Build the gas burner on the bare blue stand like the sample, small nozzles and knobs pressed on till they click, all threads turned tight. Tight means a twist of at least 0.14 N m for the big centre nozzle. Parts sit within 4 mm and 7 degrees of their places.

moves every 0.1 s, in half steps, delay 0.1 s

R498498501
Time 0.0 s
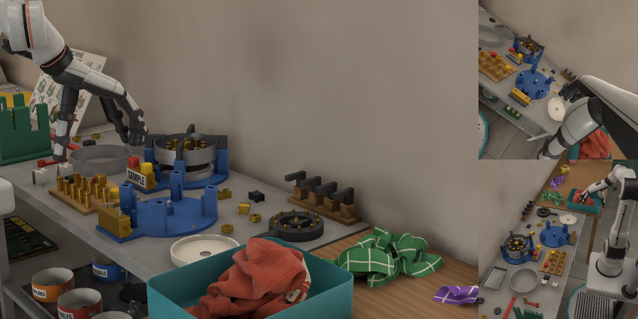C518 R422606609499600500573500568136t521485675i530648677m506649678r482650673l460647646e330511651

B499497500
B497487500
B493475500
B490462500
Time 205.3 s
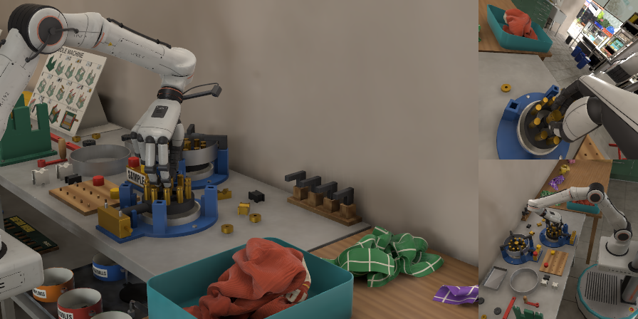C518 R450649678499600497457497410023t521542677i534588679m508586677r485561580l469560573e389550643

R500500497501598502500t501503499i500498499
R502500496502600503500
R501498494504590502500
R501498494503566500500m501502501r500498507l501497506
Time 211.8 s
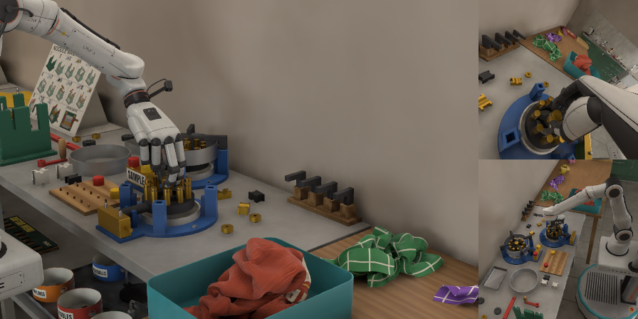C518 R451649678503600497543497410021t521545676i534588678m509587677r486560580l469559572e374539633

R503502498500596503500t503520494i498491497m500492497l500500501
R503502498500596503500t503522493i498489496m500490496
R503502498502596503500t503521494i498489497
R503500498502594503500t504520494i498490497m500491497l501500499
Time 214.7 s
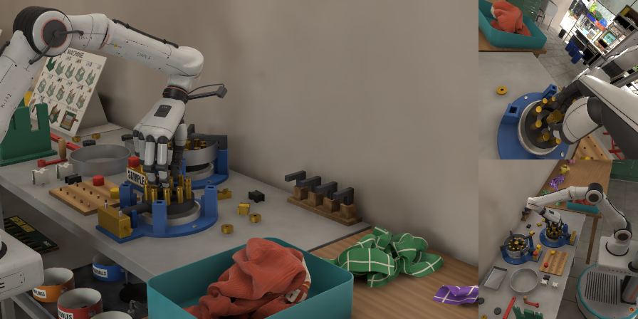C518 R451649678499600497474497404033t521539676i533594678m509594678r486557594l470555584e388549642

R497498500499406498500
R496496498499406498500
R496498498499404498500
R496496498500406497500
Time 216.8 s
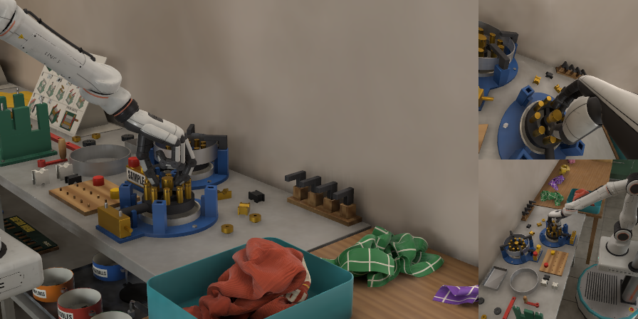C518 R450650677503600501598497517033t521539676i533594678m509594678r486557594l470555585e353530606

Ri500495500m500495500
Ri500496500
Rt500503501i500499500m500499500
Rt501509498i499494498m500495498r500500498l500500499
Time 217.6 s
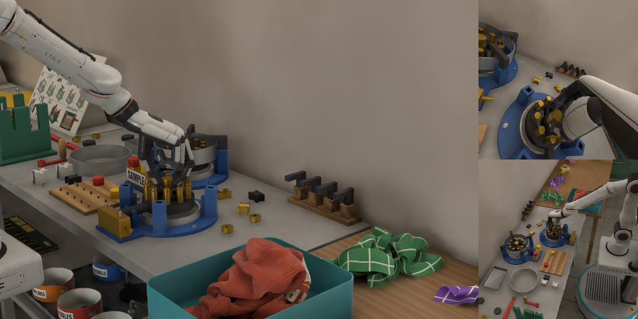C518 R450650677503600500598497517019t522546676i533588678m509587677r486557590l470556581e353530606

R500498500500534500500t502521493i498486496m500488496r500500496
R500498500500558500500t502520494i498488497m500489496r500501496l500501497
R501498502500580500500t501516496i498491498m499491497r499501496l500500497
R500500503501590502500t501512497i498492498m499493498r499501496l500501497
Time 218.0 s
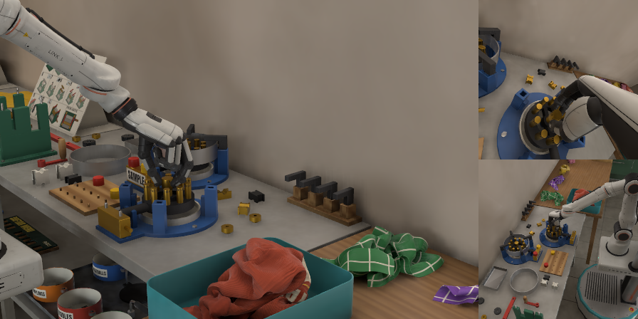C518 R450650677504600500600496492020t522546676i534587678m509586678r486557586l470557577e356531609

R500500503500594503500t501509497i499495498m500496498r499501496l500501497
R501500502500594503500t501507499i499496499m500497499
R501500502498594501500t501505499i500497499m500498499r500502498l500501498
R501500502500596503500t501505499i500498499r500502499l500501500
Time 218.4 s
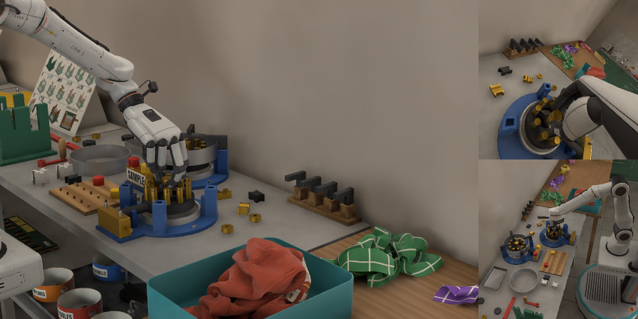C518 R451649677503600498565497424022t521544676i534587678m509587678r486558581l469559573e370537630

R501502502500594503500t501504499m500498499r500502501l501500501
R503502500500594503500t501502499m500498499r500500503l501499503
R502500499501594504500t502504499i499498500r500499504l501498503
R503500498502596503500t502507498i499496499m500496498r500500502
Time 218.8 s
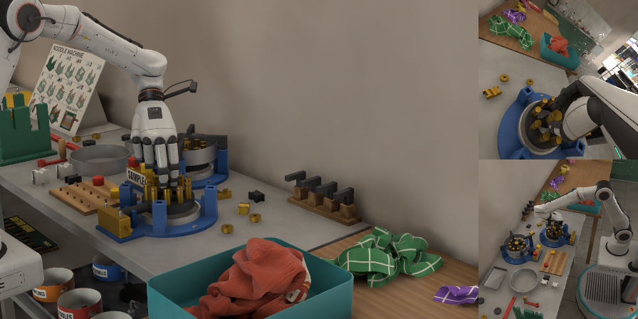C518 R451649678501600496500496400022t520544676i534588678m509587678r486560582l469558575e385547642

R503502498501596502500t503512497i499494498m500494498r500501499l500500499
R503502498501596502500t503515496i498492498m500492497r499501497l500501498
R502500496502594503500t503516496i498492498m500492497r499501497l500501498
R504500495504594502500t503516496i498491498m499491497l500501498
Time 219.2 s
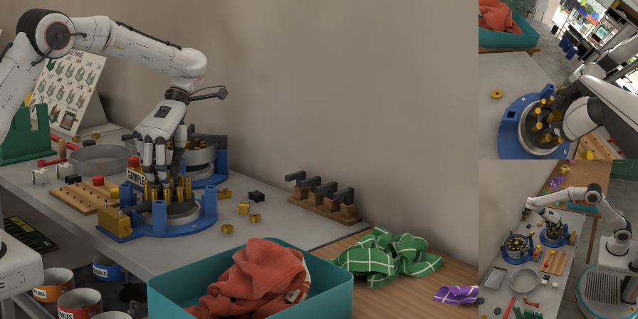C518 R451650678499600496441496419021t521545676i534587678m509587678r486560582l469558575e395554643

R504500495504592502500t502515496i499492497m499492497r500501498
R501500494503574500500t502512497i499493498m500493498
R501500494503550500500t502508498i499495498m500495498
R500500497503526500500t501503499i499498499m500498499
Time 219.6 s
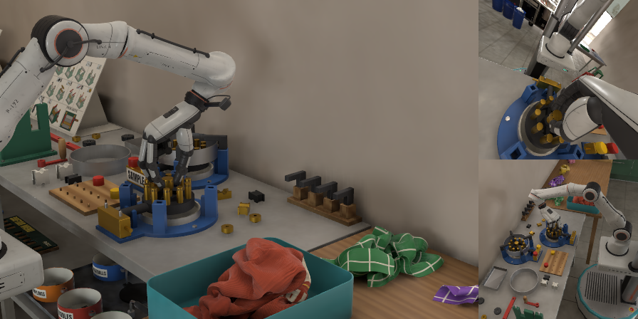C518 R451650677497600498403496475021t521545676i534587678m509587678r486561580l468559573e402555637

Rt501500500i500501500m499500500r500500501
Rt500499500i500501500m500501500
Rt500499500i500502500m500502500
Rt500498500i500502500m500502500
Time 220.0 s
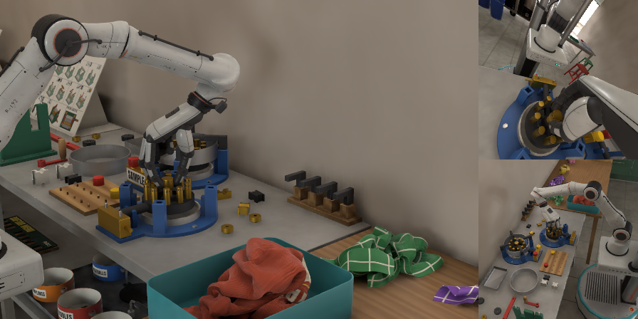C518 R451650677496600499402496482024t520543676i534589678m508588678r486561581l468559573e402555636

R500498497t501496500i500506500m500505500r500499501l500499502
Ri500505500m500505500r500500504l501498505
Ri500503500r500498508l501499504
Rr500499506l502497505
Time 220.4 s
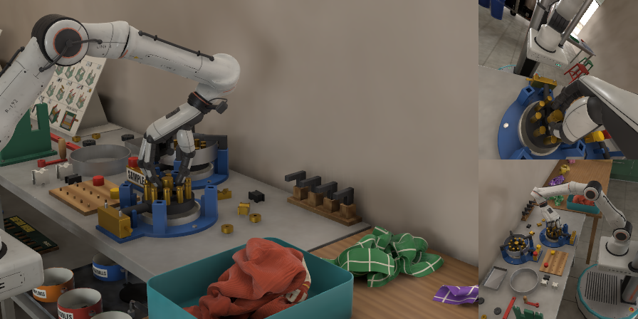C518 R451650677496600499402496482032t521540676i534594678m508593678r486560582l468558575e402555636

R499498498500498500500m501500500r500501504l501497505
R497496500500486500500r500500503l501498504
R497494500500470500500r500500503
R497494502500444500500l501500502
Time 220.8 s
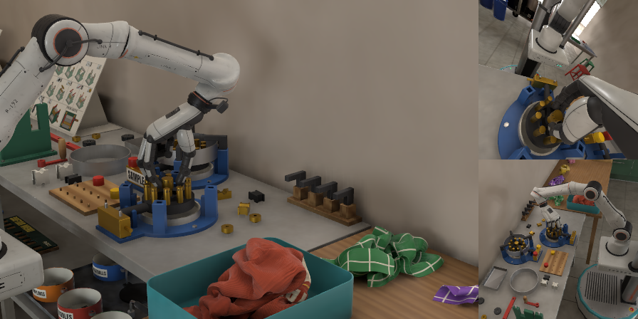C518 R451649677496600499403496475034t521539676i534595678m509594678r486559590l470554582e402555637

R497498502500418500500r500499502
R497500502499406498500l500501502
R496500501499406498500r500499501
R496498501497404500500r500499501
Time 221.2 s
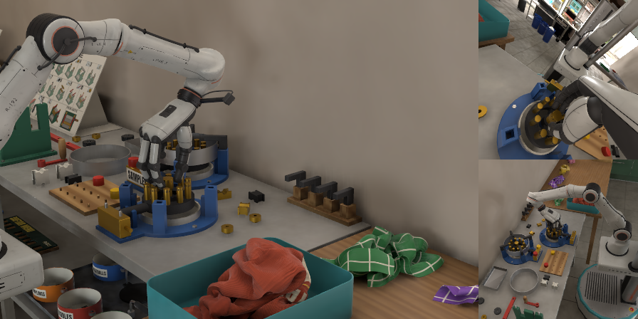C518 R451649677498600499434497425034t521539676i534595678m509594678r486558593l470555584e395553642

R496498501496404498500r500499501
R496498501498406497500
R496498498499406498500
R496496498499406498500
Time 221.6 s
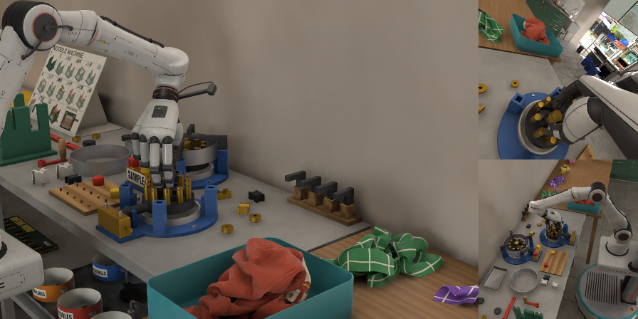C518 R451649678500600497500497400034t521539676i534595678m509594678r486557594l470555585e381545639

R496496498499406498500
R496498498500406497500
R496498498500406497500
R495496496500404497500
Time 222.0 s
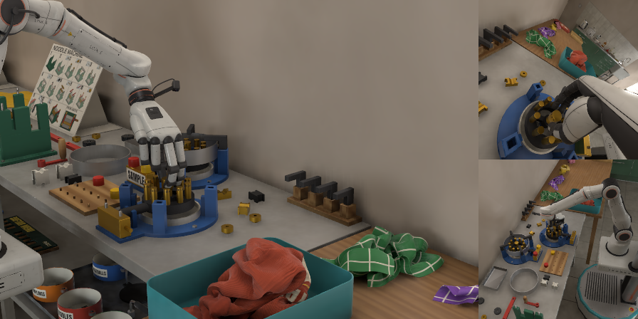C518 R451649678501600497565497424034t521539676i534595678m509594678r486557594l470555585e368535626

R495496496500404497500
R497498495502406499500
R498498494502410499500
R499498496503428498500
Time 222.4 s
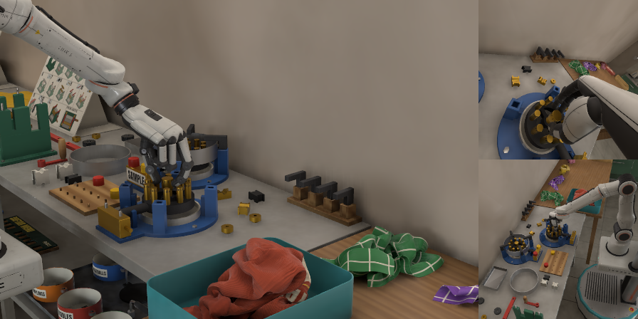C518 R450649677502600498599497485034t521539676i534595678m509594678r486557594l470555585e357531610

R498498497503450498500
R499498498502474499500
hold
hold
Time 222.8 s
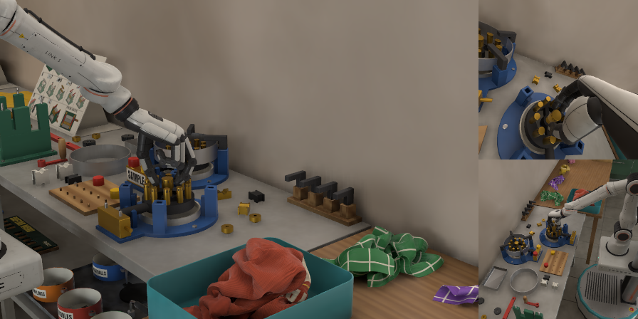C518 R450649677503600500599497516034t521539676i534595678m509594678r486557594l470555585e353530606

R499498498502500499500
hold
hold
R500502497
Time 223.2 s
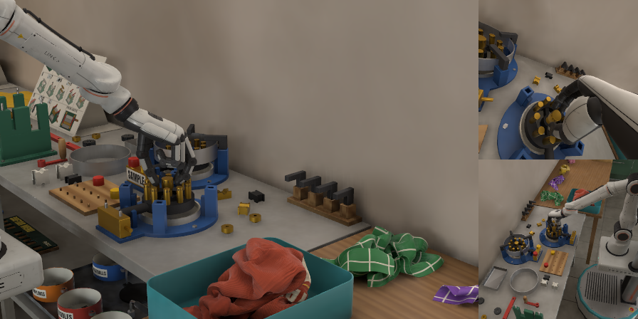C518 R450649677504600501598496517034t521539676i534595678m509594678r486557594l470555585e353530605

R500504497t500501500i500498500m500497500
Rt500504500i500495500m500495500
Rm500495500
Ri500496500m500496500
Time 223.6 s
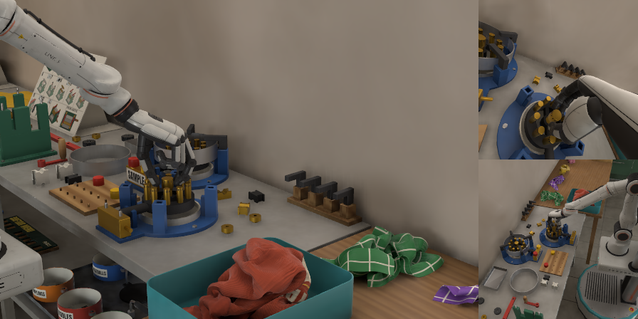C518 R450650677504600501598496517028t521542676i534591678m509591678r486557594l470555585e353530606

Rt500503500
Rt501512497i499494498m499494497r500500499l500500499
Rt503531489i497485495m499485493r500500496l501501496
Rt505541482i496479492m499480490r500500496
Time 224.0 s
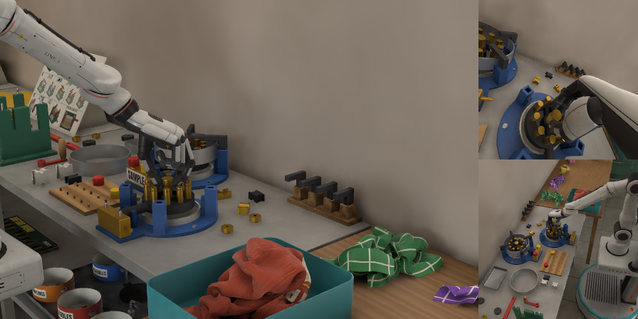C518 R450650677503600501598496517020t522546676i534588678m509587677r486557592l470556583e353530606

R500498500500502500500t504537485i497481493m499483492r500500496l501501496
R500498500500516500500t504535486i497480493r500500496l501501497
R500498500500534500500t503532488i498482494m499484494r500500496l501501497
R501498502500558500500t503527491i498485496m500487495r500501496l500501497
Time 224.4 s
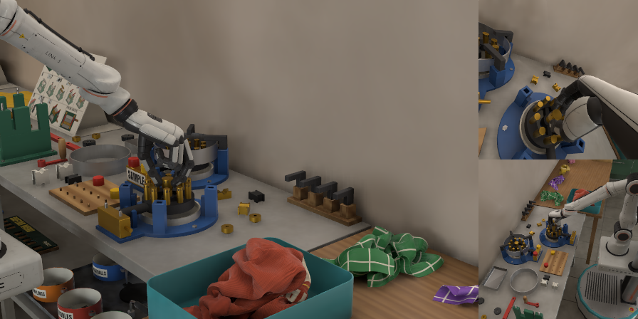C518 R450650677504600500600496504019t521547675i534588677m508586677r486557587l470557578e354530607

R501500502501578502500t502522493i498488496m500490496r500501496l500500497
R502500503501590502500t502515496i498492498m500494498r499501496l500501497
R502500503498594501500t502510497i498495498m500496498r499501496l500501497
R502500503497594502500t502507498i499497499m500498499l500501497
